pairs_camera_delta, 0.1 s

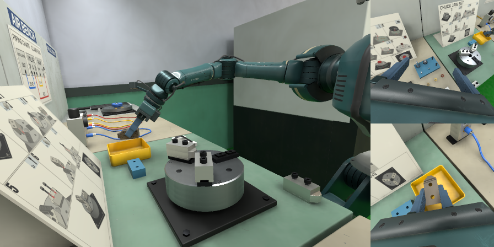R -187 28 658, -61 78 12, -9 -22 97, 31. L 216 -84 55, -76 61 24, 21 -11 97, 110. Base. Camera 263, -6 -97 -24

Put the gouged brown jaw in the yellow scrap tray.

R: position x=-6 y=+16 z=+9 rotation rx=+0.0 ry=+0.4 rz=+0.6 grip=-30 | L: position x=+0 y=+0 z=+0 | base forward=+0 left=+0 turn_left=+0.0
